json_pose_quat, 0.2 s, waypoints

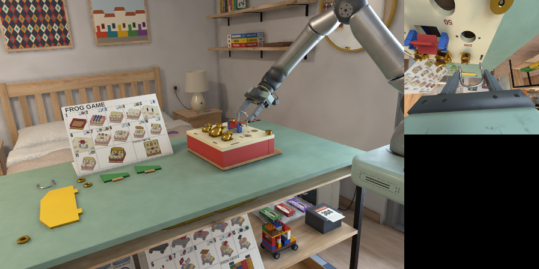R 501 360 192, -2 74 -67, -98 -14 -13, 59. Base. Camera -516 1057 502, 86 -42 -29, -46 -89 -7
{"arm": {"position": [0.501, 0.360, 0.192], "rotation": [0.308, -0.705, 0.580, 0.267], "gripper": 0.059}, "base": [0.000, 0.000, 0.000]}

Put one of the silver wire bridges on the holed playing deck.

{"arm": {"position": [0.516, 0.332, 0.175], "rotation": [0.284, -0.666, 0.624, 0.294], "gripper": 0.046}}
